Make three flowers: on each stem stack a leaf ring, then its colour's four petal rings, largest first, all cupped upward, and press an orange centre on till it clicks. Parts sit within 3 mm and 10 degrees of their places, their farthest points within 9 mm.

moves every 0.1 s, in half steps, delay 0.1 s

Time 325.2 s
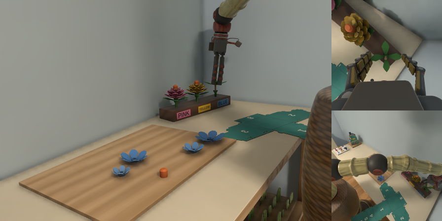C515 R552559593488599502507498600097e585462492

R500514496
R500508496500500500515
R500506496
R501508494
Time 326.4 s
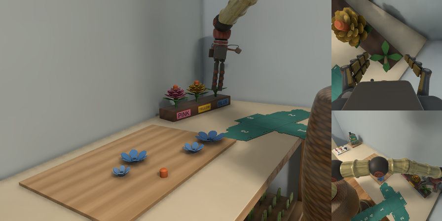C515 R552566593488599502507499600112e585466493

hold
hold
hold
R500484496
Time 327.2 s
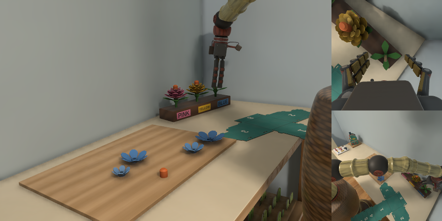C515 R553562593488599503508498600112e586462492

R518476434500528500500
R511482410500530500500
R501488395500530500500
R493496389500530500500
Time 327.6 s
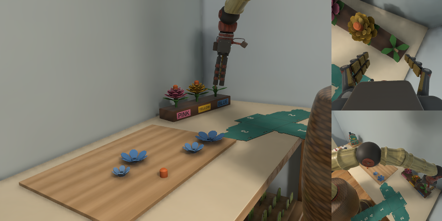C515 R556558580487599506528497596111e587442483

R489498391499530502500
R484502393499530502500
R483504395499530502500
R479506393499530502500
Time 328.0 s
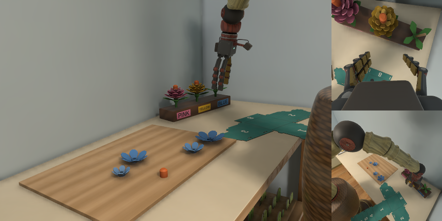C515 R553558557488599511549497587103e586425470

R478506394499530502500
R475508395499530502500
R475510395499530502500
R474512394499530502500
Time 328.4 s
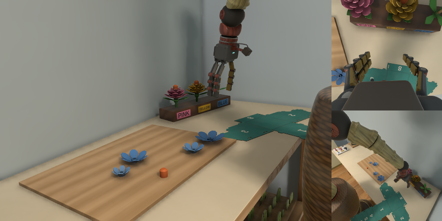C515 R548560535489598514568497573103e583415457

R473510396499530502500
R472512398499530502500
R470514397500532500500
R470514397500532500500
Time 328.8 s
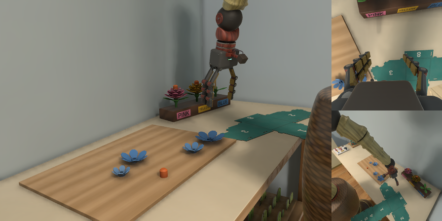C515 R542563513491598517583498556103e578410447

R469514399499532502500
R470516401501530503500
R469518403501530503500
R472516414501532503500
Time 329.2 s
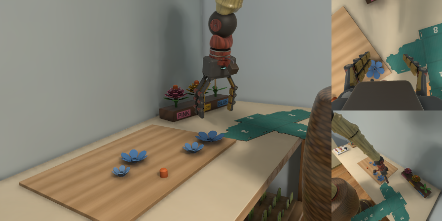C515 R535567491495598520593498536103e572409435

R475514429501532503500
R484510450498526504500
R491506470498518504500
R498502487499510502500
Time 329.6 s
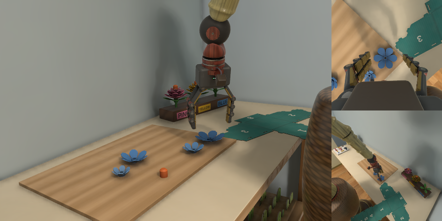C515 R530571475498598521599499515103e570412425

hold
hold
hold
hold
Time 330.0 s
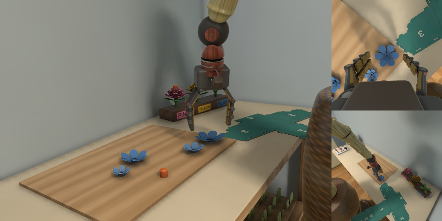C515 R529571473498598521599500510103e569412424

hold
hold
R504496502
hold
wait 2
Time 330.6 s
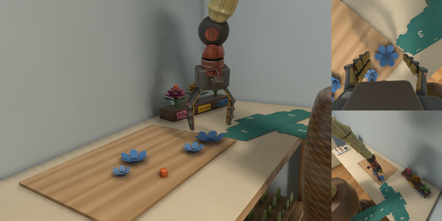C515 R529571474498598521599500510103e569412424

R503516499500498500500
R501534498
R503544499500498500500
R503538499500498500482
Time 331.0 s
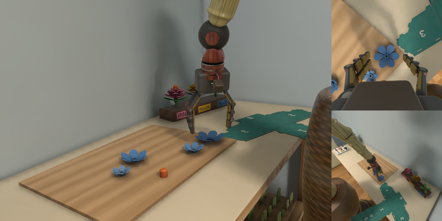C515 R529575474498598521599500511103e568415426

R503518499
hold
R504492497
hold
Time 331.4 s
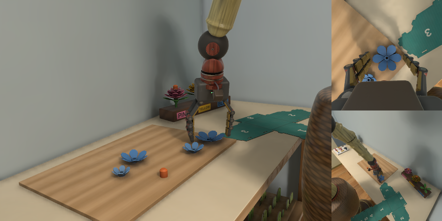C515 R529580474498598521599500512103e566419427

R502492501
R502492501
R502494501500500500497
R502492501500500500490
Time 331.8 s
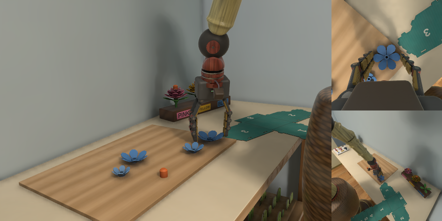C515 R529579473498598521599500512085e567418427

R503482499500500500505
R503470499500500500506
R503460506
R507454520499502502500
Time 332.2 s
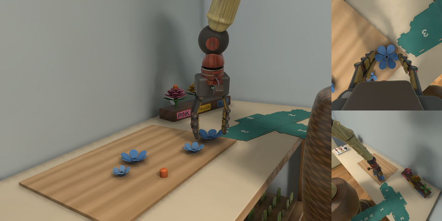C515 R529576473498598521599500512076e568416426

R512452548499504502500
R517452573500504500500
R519454590500504500500
R520456600500504500500
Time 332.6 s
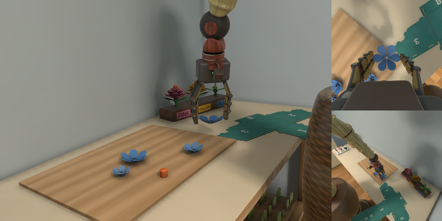C515 R531566483497598521600500510085e571410428

R521458603500504500500
R521460603501504498500
R523462604501504498500
R523464604500504500500
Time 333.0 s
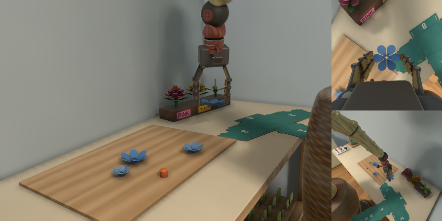C515 R535558505498598520600500507085e575408437

R522466606502504501500
R520468605503506499500
R520470605
R520474605503504499500
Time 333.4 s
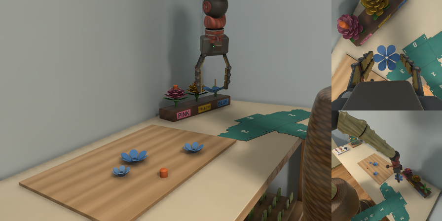C515 R539551528499598520600500504085e577411447

R522476606502504501500
R522476606502504501500
R522476606503504499500
R520480605503504499500
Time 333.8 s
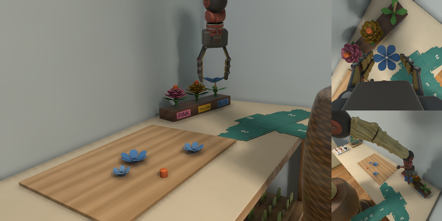C515 R544546552500598520600500501085e579417459

R519484606503504499500
R519488606502504501500
R520490605502504501500
R521494598503504499500
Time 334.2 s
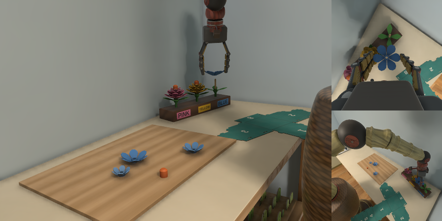C515 R548544575500598520600500498085e580429472

R517498585503504499500
R513500567504504500500
R510500544504504500500
R505498523
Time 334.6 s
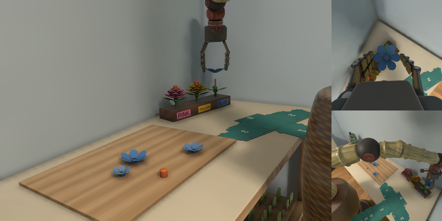C515 R552544595501598520600500495085e581445484

R501496510
Re492520514
hold
hold
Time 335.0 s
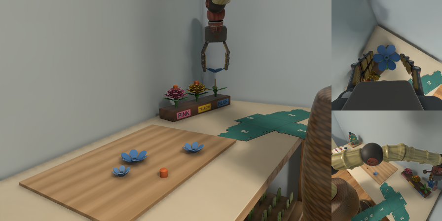C515 R553544599501598521600500494085e581449486

hold
hold
R499496493
R498496492
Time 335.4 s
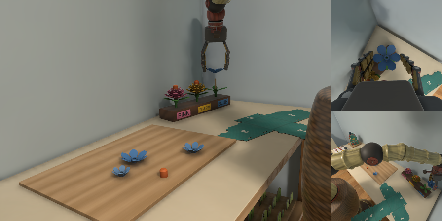C515 R553545599501598521600500494085e581449486

hold
hold
hold
R501500487503502499500
R499502477505500498500
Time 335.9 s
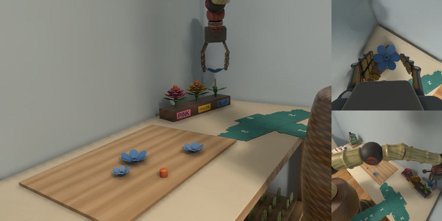C515 R552545598501598521600500494085e581448486

R498504467508500498500
R498506467508500498500
R499512472505500498500
R501512482504500497500
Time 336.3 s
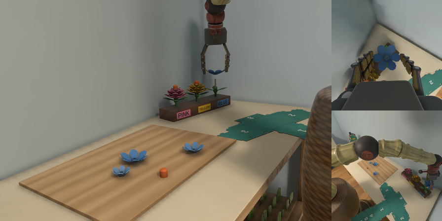C515 R552546593503597526600499493085e581441481

R500510491
R500504496
R501500498
R501500498
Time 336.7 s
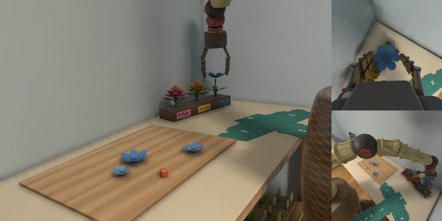C515 R552549591504596527600498493085e580440480

R500502500
R500504500
R501508498
R500512496
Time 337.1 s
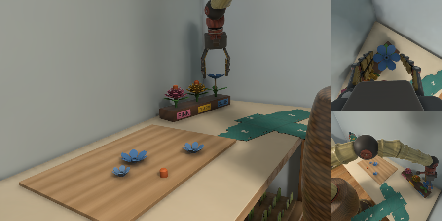C515 R552551592504596527600498493085e580441481

R500518496
R500524496
R499528497
R501528498
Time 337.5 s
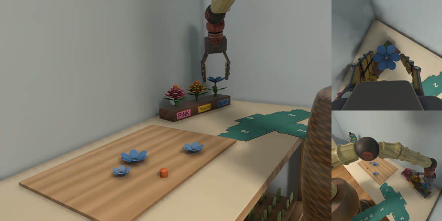C515 R552555592504596527600498493085e580444482

R501522498
R500514496502500501515
R500508496
R500506496
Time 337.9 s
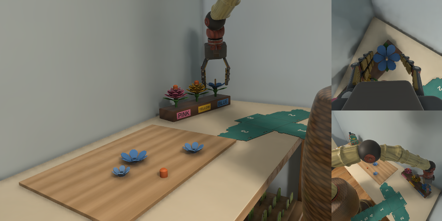C515 R552561592504596528600498493085e579447483

hold
hold
hold
hold
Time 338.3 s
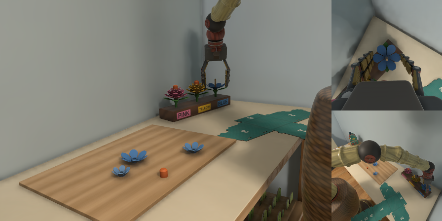C515 R552562592504596528600498493085e579448483

hold
hold
hold
hold
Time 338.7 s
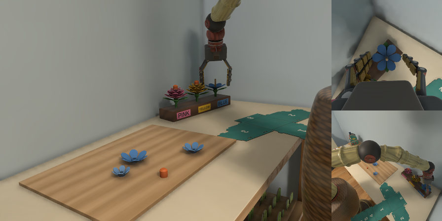C515 R552563592503596528600498493100e579448483

hold
hold
hold
hold
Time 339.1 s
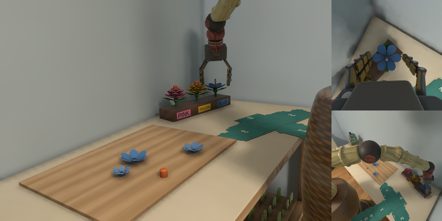C515 R552563592503596528600498493100e579448483

hold
hold
hold
hold
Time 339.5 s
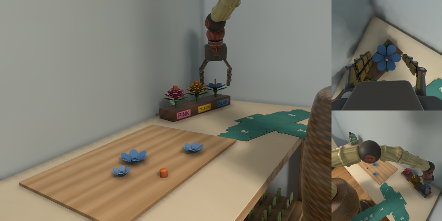C515 R552563592504596528600498493100e579448483

R500484496
R502472496
R505462491500502500500
R508462482500502500488
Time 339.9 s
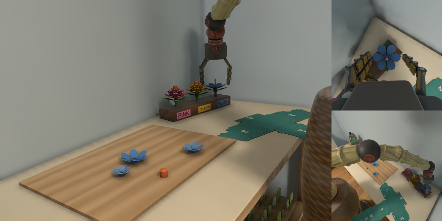C515 R552560592504596528600498493100e580446482

R504462455500504500500
R498464426498504499500
R483466406498504499500
R472476398497506501500
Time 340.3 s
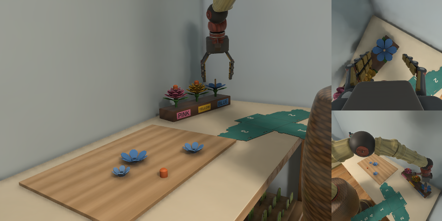C515 R553553583504596528600498491100e580435476

R463486397497506501500
R457492399496506500500
R455494400496506500500
R455496400497506501500
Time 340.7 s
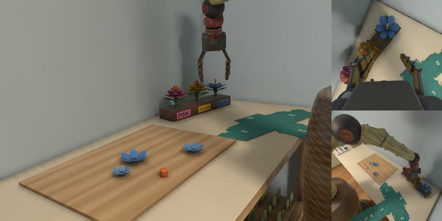C515 R545550562505596527599499487088e577423464

R453496399
R451498398497504501500
R449500401497506501500
R448504403497506501500
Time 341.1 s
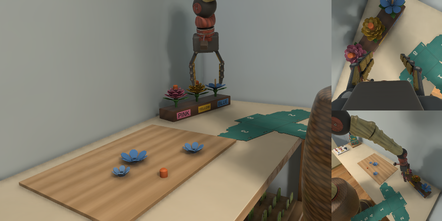C515 R535550540505596526599499484088e573415452

R448506403497506501500
R447506405497506501500
R447506405497504501500
R447508405497504501500
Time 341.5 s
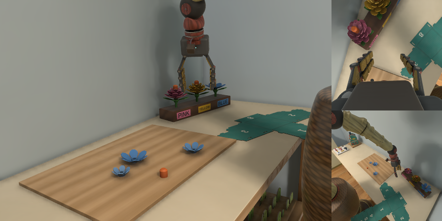C515 R523551519506597525598499479088e567412442

R447510405497506501500
R448510408497506501500
R447510409497504501500
R446514407497504501500
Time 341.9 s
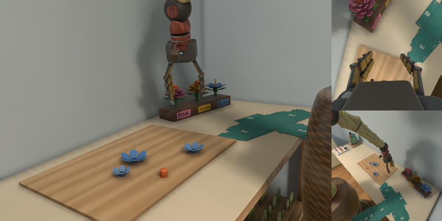C515 R511554499507597524597499475088e561411433

R445516408496504503500
R444516410498506504500
R446516411499506502500
R444518410497504501500
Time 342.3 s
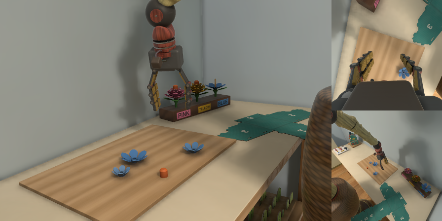C515 R499558479507597523596500472088e554413424

R444520410496504503500
R445522413496506503500
R444524415
R446524416497504501500
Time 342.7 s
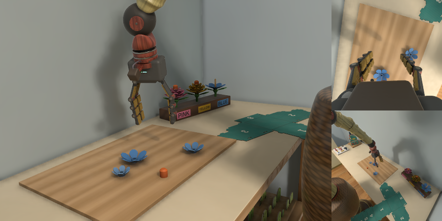C515 R487563460508597521595500468088e545416416

R450524425496506503500
R457522437498506504500
R471516457
R485508473499502502500
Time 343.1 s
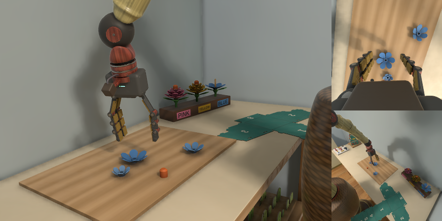C515 R475569444508598520593500464088e537422409

hold
R501496498
hold
hold
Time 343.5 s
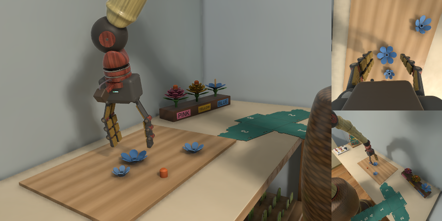C515 R473570440508598520593500463088e535423408

hold
hold
R504496502
R504496505
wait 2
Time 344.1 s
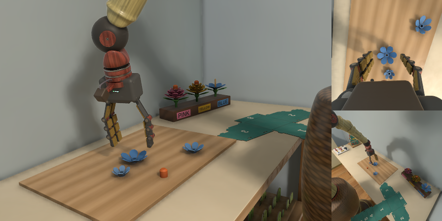C515 R473570440508598520593500463088e535423408

hold
R503516499500498500500
R503534499
R504542500
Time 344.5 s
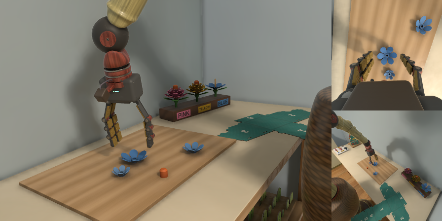C515 R473571441508598520593500464088e535424408

R503536499499498502481
R503520499
R504502500
R504492500
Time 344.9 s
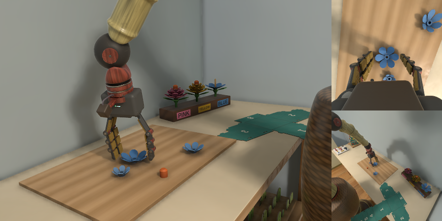C515 R473580440508598519594500465088e532429409

R503490499
R503492499
R502492501
R503494499
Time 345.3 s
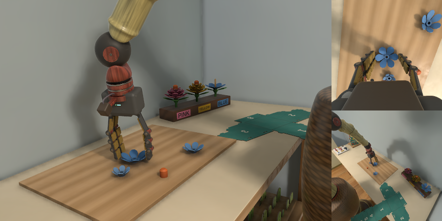C515 R473578440507598519594500465071e532428409

R503490499
R503480499
R504470502
R505460507500498500500
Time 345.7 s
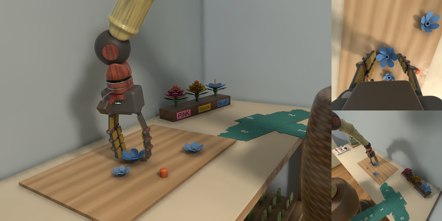C515 R473577440507598519594500465069e533427409

R511456517500494500500
R523456540500490500500
R534456567500488500500
R545456584500488500500
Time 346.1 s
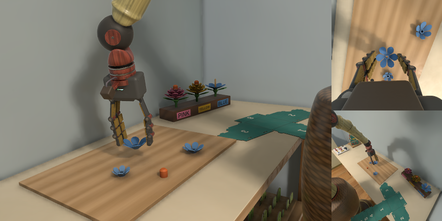C515 R475568445506598520595500469069e538421410

R547458592500488500500
R549462593501486498500
R549464593501486498500
R549466593501488498500
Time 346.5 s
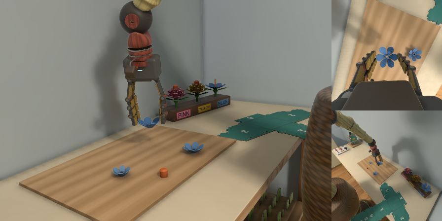C515 R485560464504598520598500479069e547415418

R550468596500488500500
R549470598500486500500
R552470597503486499500
R550472596503486499500
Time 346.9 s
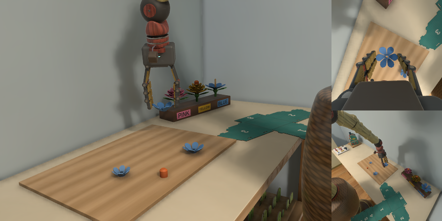C515 R495554485502598520599500488069e555412427

R550472596500486500500
R549474598500488500500
R549476598503488499500
R550478596503486499500
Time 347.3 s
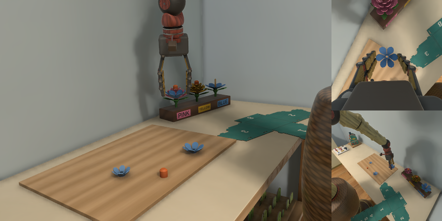C515 R506549506500598520600500499069e562411436

R552478597500486500500
R552478597500486500500
R551480599502486501500
R550484596503488499500
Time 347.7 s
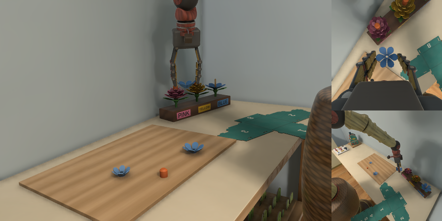C515 R516545527498598520600500509069e567412446

R550484596503488499500
R550486596502486501500
R552488597502486501500
R550490596503486499500
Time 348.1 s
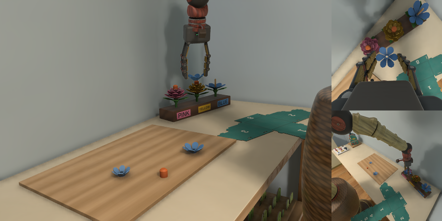C515 R527542549496598520598500519069e573417457

R547490597503488499500
R547494597500488500500
R550498596500486500500
R549504593503486499500
